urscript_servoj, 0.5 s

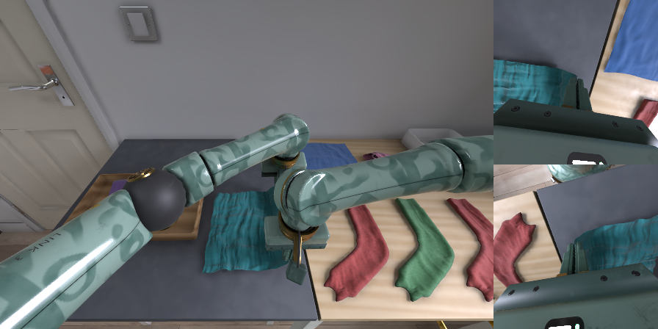R joints 103 29 -105 124 110 -94 123, 387 -93 58, 1 -2 -100, -2 100 -2, 2. L joints 85 -14 -73 48 88 -104 -89, 596 -97 59, 19 -3 -98, 0 -100 3, 2. Torso joints 240. Base. Head 0 42. Camera 193 0 501, 74 0 -67, 0 -100 0
servoj([1.7934, 0.5118, -1.8343, 2.1651, 1.9121, -1.6448, 2.1456]) # right
rq_move(250) # right
servoj([1.4849, -0.2416, -1.2750, 0.8299, 1.5362, -1.8213, -1.5531]) # left
rq_move(250) # left
set_torso([0.240])
set_base([0.000, 0.000, 0.0000])
set_head([-0.0016, 0.7331])

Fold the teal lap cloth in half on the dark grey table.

servoj([1.8907, 0.3357, -1.8329, 2.0798, 2.0626, -1.6933, 2.2289]) # right
rq_move(246) # right
servoj([1.4784, -0.0695, -1.2176, 1.0662, 1.6444, -1.9130, -1.4877]) # left
rq_move(247) # left
set_base([0.000, 0.000, 0.0003])
